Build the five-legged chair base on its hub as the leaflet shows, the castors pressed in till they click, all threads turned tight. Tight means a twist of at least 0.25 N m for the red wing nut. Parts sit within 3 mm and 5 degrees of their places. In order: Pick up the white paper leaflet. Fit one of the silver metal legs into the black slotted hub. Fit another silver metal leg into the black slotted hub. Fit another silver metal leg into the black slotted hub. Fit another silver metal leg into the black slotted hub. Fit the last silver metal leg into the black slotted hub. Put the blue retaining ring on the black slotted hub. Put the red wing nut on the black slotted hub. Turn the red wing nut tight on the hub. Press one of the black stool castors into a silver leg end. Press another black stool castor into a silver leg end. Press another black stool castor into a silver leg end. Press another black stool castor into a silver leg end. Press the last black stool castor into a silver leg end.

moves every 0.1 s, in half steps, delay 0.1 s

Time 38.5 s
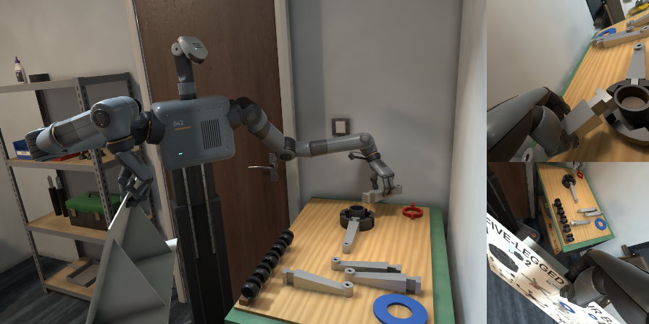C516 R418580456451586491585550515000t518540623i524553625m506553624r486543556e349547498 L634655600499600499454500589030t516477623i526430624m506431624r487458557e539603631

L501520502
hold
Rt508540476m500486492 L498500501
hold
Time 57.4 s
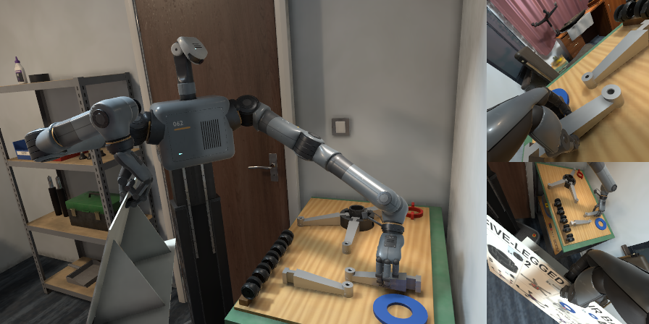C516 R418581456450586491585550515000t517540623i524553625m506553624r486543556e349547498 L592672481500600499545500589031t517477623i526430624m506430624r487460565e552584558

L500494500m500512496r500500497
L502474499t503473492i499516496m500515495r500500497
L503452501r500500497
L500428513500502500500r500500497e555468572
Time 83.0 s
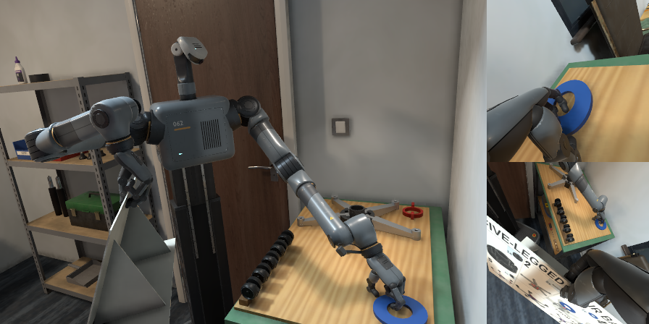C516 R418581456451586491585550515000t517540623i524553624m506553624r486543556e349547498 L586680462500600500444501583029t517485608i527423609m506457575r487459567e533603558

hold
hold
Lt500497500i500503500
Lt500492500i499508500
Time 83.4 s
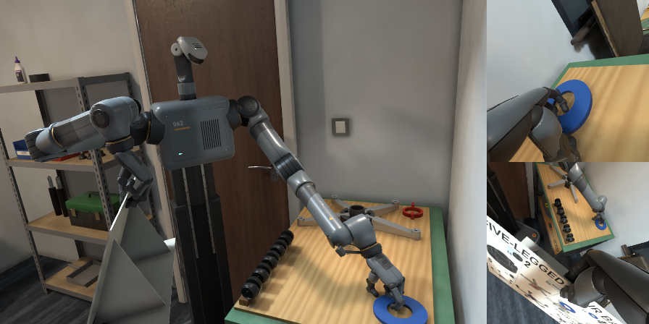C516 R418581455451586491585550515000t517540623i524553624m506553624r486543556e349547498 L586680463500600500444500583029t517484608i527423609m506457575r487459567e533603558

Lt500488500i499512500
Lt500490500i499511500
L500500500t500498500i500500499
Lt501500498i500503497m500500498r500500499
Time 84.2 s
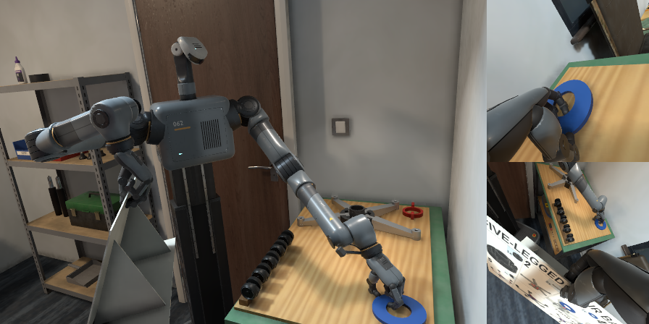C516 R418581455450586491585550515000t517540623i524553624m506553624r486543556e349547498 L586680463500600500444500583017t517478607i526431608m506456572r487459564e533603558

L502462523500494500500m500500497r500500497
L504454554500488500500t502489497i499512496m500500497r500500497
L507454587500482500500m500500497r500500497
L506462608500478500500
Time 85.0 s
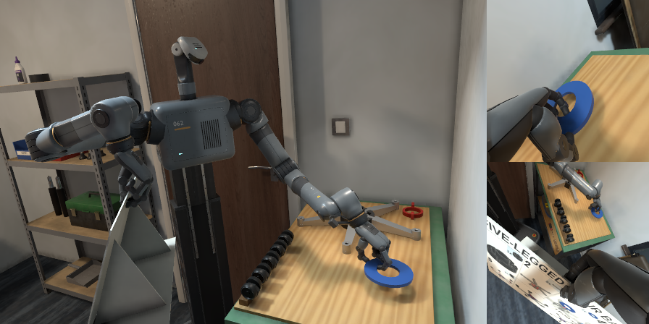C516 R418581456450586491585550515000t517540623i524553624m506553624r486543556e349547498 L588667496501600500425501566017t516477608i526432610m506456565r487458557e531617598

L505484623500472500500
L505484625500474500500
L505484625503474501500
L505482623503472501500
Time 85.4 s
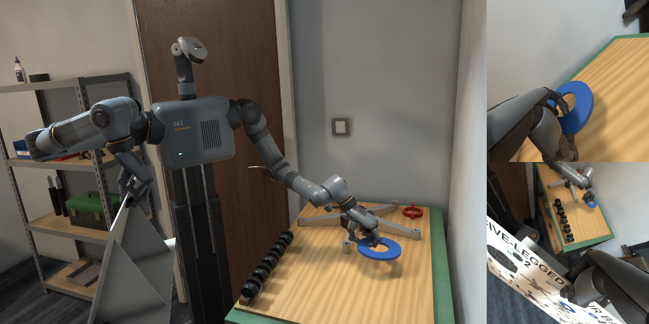C516 R418581456450586491585550515000t517540623i524553624m506553624r486543556e349547498 L589663523501600499413501550017t516477608i526432610m506455563r486457556e522618617

L505484623500472500500
L507484623500474500500e456484575
L507484623502474499500e457480570
L505484623502474499500e452478563
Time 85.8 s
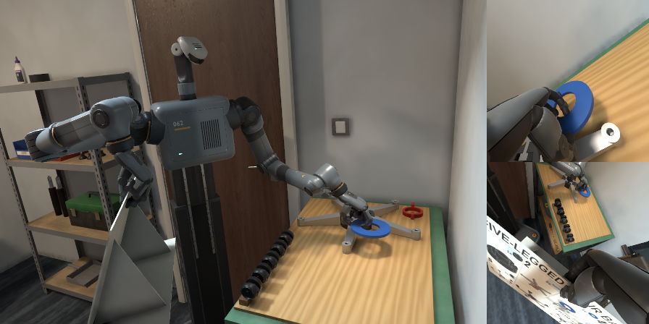C516 R418581455450586491585550515000t517540623i524553624m506553624r486543556e349547498 L590659549501600499405501531017t516477608i526432610m506455563r486457556e512615633

L505484623500474500500e450476558
L504484615500474500500e453476548
L505486604500476500500
L505492587502480499500
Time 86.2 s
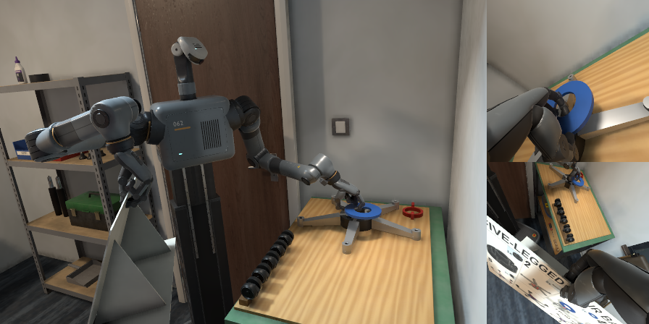C516 R418580456450586491585550515000t517540623i524553624m506553624r486543556e349547498 L591656575500600499401501512017t516477608i526432610m506455563r486457556e502610645

L504496566502486499500
L502502544500490500500
L501504527500494500500
L499504515
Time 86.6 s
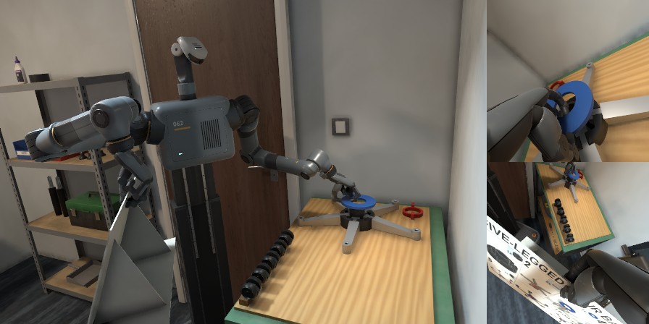C516 R418580456451586491585550515000t517540623i524553624m506553624r486543556e349547498 L592656588500600500400500502017t516477608i526432610m506455563r486457556e497608647

hold
L500500500
hold
hold
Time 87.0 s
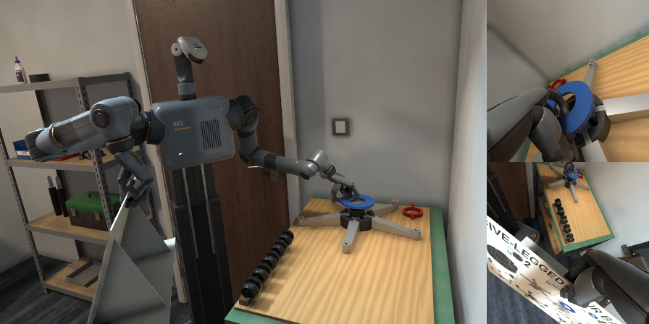C516 R418581456451586491585550515000t517540623i524553624m506553624r486543556e349547498 L592656589500600500400500501017t516477608i526432610m506455563r486457556e497608648

hold
L499512496503500503500
L497524492504500505500
L498526494501500504500
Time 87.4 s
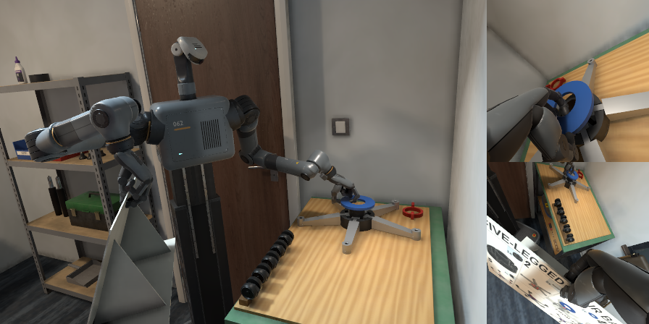C516 R418581456451586491585550515000t517540623i524553624m506553624r486543556e349547498 L591659588498600502400498501017t516477608i526432610m506455563r486457556e498609646

L499518498
L498512501
L498508501499500496500
L499506503497500491500
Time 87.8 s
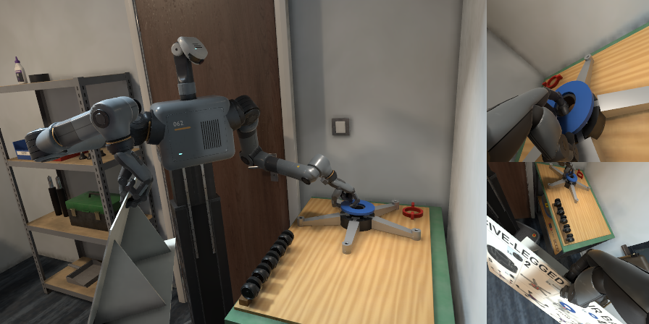C516 R418581456450586491585550515000t517540623i524553624m506553624r486543556e349547498 L591662588499600501400499502017t516477608i526432610m506455563r486457556e497609646

L497506503496500489500
L496506501499500492500
hold
L500504500t503490497
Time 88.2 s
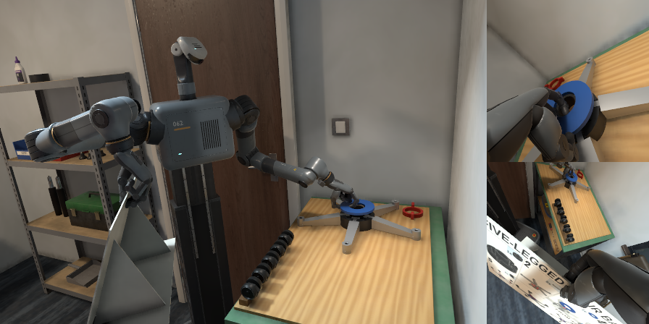C516 R418581456451586491585550515000t517540623i524553624m506553624r486543556e349547498 L591662588505600500400505501017t516477608i526432609m506455563r486457556e494609645

hold
Lt502492498i499509496
L500506500t500497499i500503499
Lt499500500i500499500
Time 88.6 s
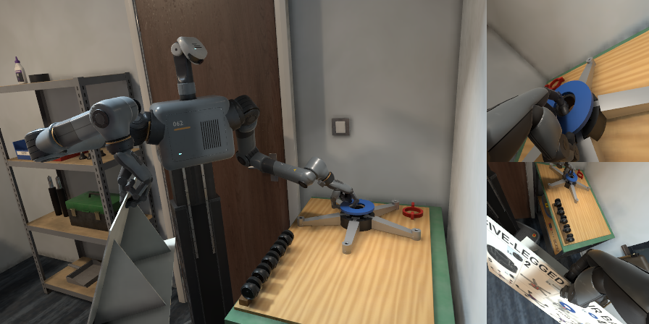C516 R418581456451586491585550515000t517540623i524553624m506553624r486543556e349547498 L591663588505600500400505501018t517477608i526431609m506455563r486457556e494609645

Lt499502500
L502502499t500503500i500498501e506496506
L502492499t500503500i500497501
L503478501t501505500i501492501m500500502r500501502
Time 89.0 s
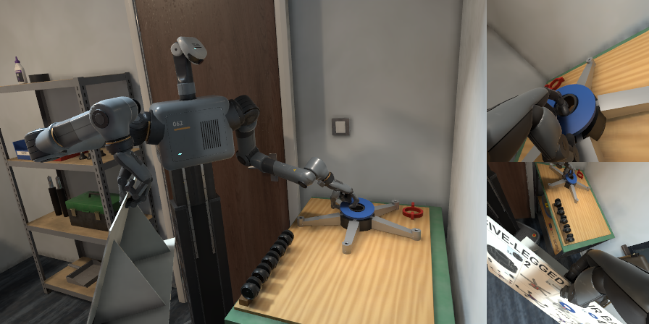C516 R418581456451586491585550515000t517540623i524553624m506553624r486543556e349548498 L591662588505600500400505501022t516480608i526429609m506455563r486457556e494609646

L501458502t501505500i501492500m500501506r500501505
L498446501i501495499m500500506r500502506
L498462501m500500506r500502506
Lm500500506r500501505
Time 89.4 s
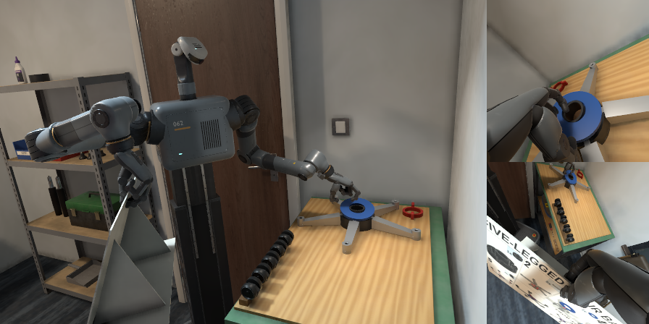C516 R418581456451586491585550515000t517540623i524553624m506553624r486543556e349547498 L591653588505600500400505501030t517485608i527422609m506456570r487460563e495608648

Lr500500504
hold
Lm500500501
Lt500501503i500497505m500500504
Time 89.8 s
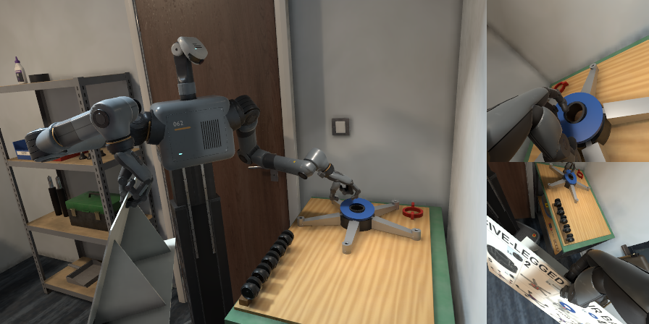C516 R418581456450586491585550515000t517540623i524553624m506553624r486543556e349547498 L591653588504600500400504501030t517485608i527422609m506456574r487460566e495608648

Lt500508511i501488513m500495522
Lt500518514i502478514m500472543
Lt500524510i502477508m500448543
Li501487502m500445526
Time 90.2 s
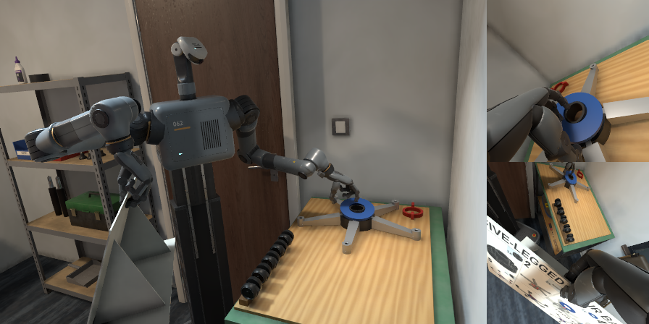C516 R418581456451586491585550515000t517540623i524553624m506553624r486543556e349547498 L591653588504600500400504501072t517503623i529399624m506431618r487460566e495608648

Li500495500m500465506
Lt500504499m500483499
hold
L502500499500498500500m500497500
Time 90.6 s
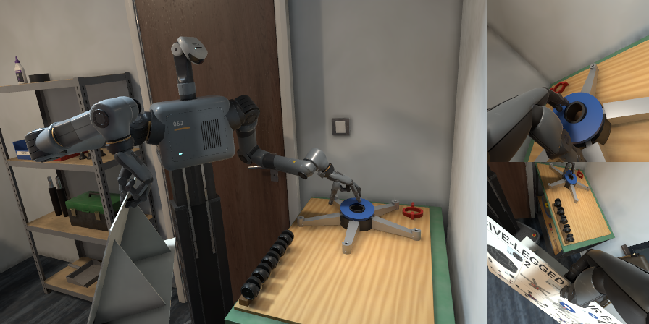C516 R418581456451586491585550515000t517540623i524553624m506553624r486543556e349547498 L591653588504600500400504501096t517512622i529395624m506394624r487460566e495608648

L506500498498490501500
L512500498499480503500
L518500496501470502500
L523500494501462502500
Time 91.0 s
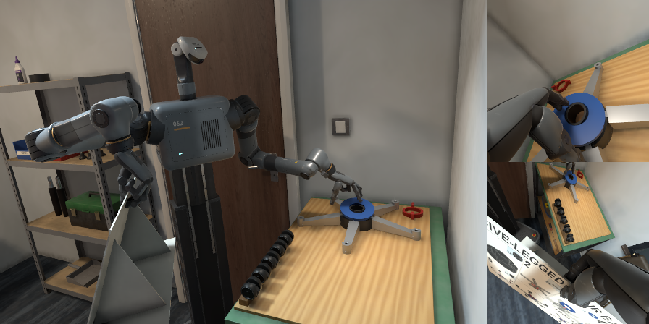C516 R418580456451586491585550515000t517540623i524553624m506553624r486543556e349547498 L593653587503600500401503487096t517513622i529395624m506393625r487460566e497612643

L527498493499456503500e533532444
L529498492499452503500e540530439
Rt507539477 L527500493501452502500
L525502493501458502500
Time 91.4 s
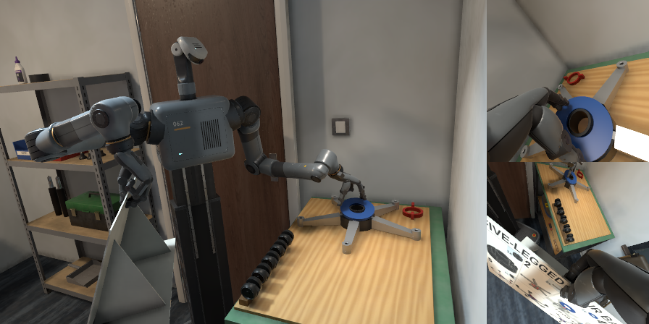C516 R418581456451586491585550515000t517540623i524553624m506553624r486543556e349547498 L599653586501600500411501454096t517513622i529395624m506393625r487460566e505618630

L521506495499466503500
L516514497498474501500
L508520499500484500500
L503522501
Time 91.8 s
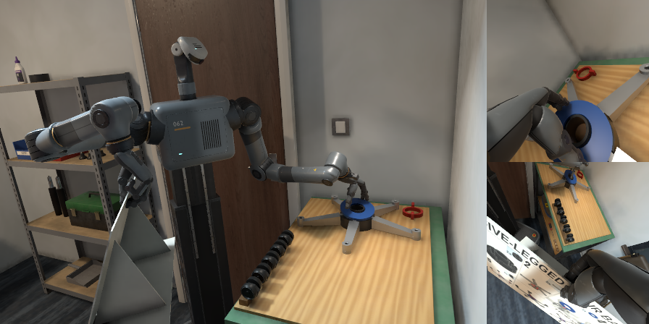C516 R418581455451586491585550515000t517540623i524553624m506553624r486543556e349547498 L603656585500600499422500437096t517513622i529395624m506393625r487460566e509621621

L500522500
L500522500500500500500
L500522500
L500518500
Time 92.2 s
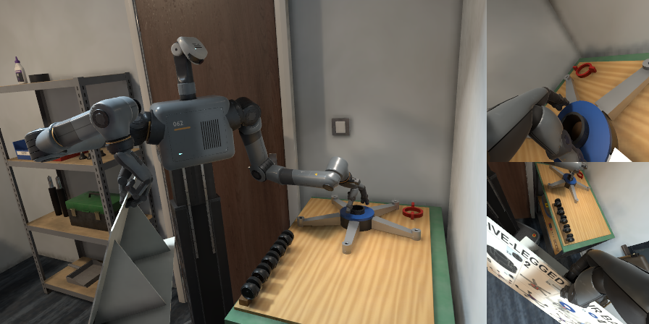C516 R418581456451586491585550515000t517540623i524553624m506553624r486543556e349547498 L603660585500600500423500437096t517513622i529395624m506393625r487460566e509621621

L500512500
hold
L499488503
L501472502
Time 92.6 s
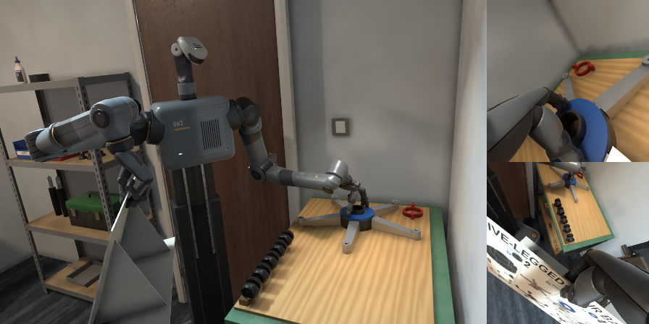C516 R418581456450586491585550515000t517540623i524553624m506553624r486543556e349547498 L603661585500600500423500437096t517513622i529395624m506393625r487460566e508621621

L500462500e510496505
L500458500
L501468502
L501478502
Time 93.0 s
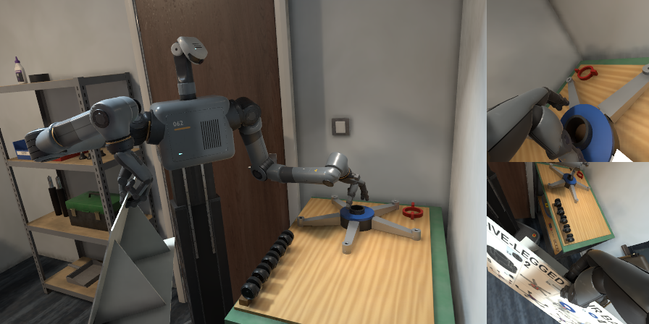C516 R418581456451586491585550515000t517540623i524553624m506553624r486543556e349547498 L603653585500600500423500437096t517513622i529395624m506393625r487460566e510621621

L500488500
hold
hold
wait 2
L523500505500506500500
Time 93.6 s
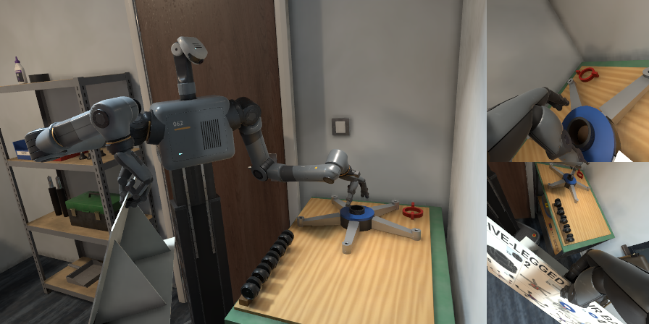C516 R418581456451586491585550515000t517540623i524553624m506553624r486543556e349547498 L603652585500600500423500437096t517513622i529395624m506393625r487460566e510621621

L550500510500514500500
L575502516500520500500
L595504522500526500500e558478516
L609502526498530501500e569470516
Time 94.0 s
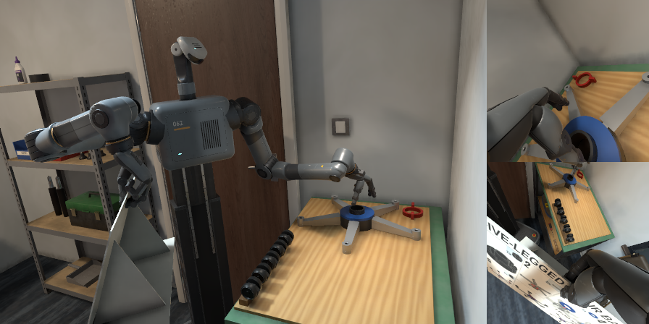C516 R418581455451587491585550515000t517540623i524553624m506553624r486543556e349547498 L615652587500600500416500446096t517513622i529395624m506393625r487460566e520617623

L617500527497534499500
L619500526499534498500
L617502525499534498500
L612502524499532498500
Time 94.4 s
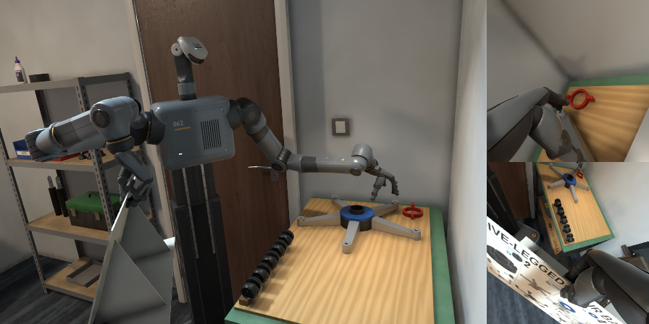C516 R418580456451587491585550515000t517540623i524553624m506553624r486543556e349547498 L640653593499600500405499469096t517513622i529395624m506393625r487460566e537609623

Rt509539477 L603502523499528498500
L585500519499524498500
L564500514499520498500
L544500510501512497500
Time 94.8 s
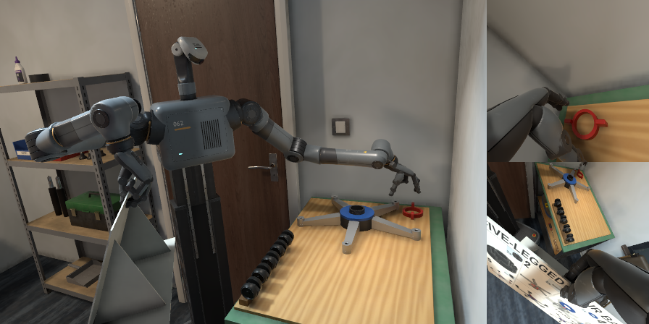C516 R418581456451586491585550515000t517540623i524553624m506553624r486543556e349547498 L661653597499600500401499488096t517513622i529395624m506393625r487460567e551599617

L528500507501508497500
L514500504
hold
L501500502
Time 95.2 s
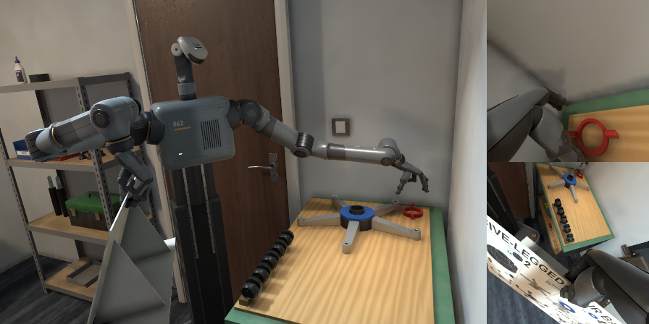C516 R418581455451586491585550515000t517540623i524553624m506553624r486543556e349548498 L666653598499600500400499494096t517513622i529395624m506393625r487460567e554596614

hold
hold
R500508500e500510500 L500510500e499508504
R500526500e500526500 L500526500e499526504
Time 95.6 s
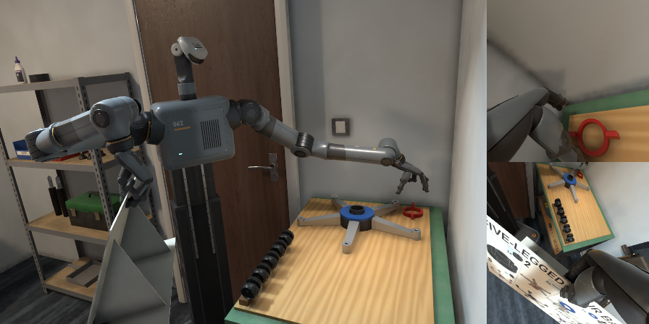C516 R418581456451586491585550515000t517540623i524553624m506553624r486543556e349548498 L666653598500600500400500493096t517513622i529395624m506393625r487460567e554597614

R500540500e500540500 L499542503e499542503
R501544502e500546500 L500546500e498546501
R501540502e502546499 L500544500e500544500
R500530500e502536499 L500532500e500536500
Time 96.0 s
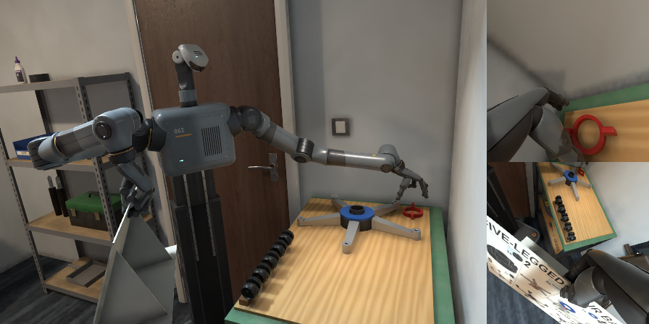C516 R418590456450586491585550515000t517540623i524553624m506553624r486543556e349558498 L666662598500600500400500493096t517513622i529395624m506393625r487460567e554606614

R500514500e502518499 L500516500e498520501
Le500504500
hold
hold
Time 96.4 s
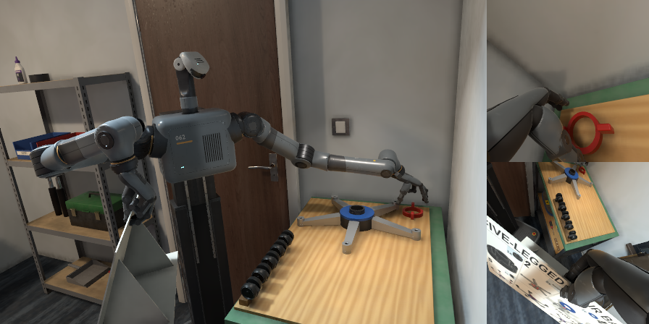C516 R418593455450586491585550515000t517540623i524553624m506553624r486543556e349560498 L666665598500600500400500493096t517513622i529395624m506393625r487460567e554608614

hold
L500510494
L500522489497502499500
L499536492
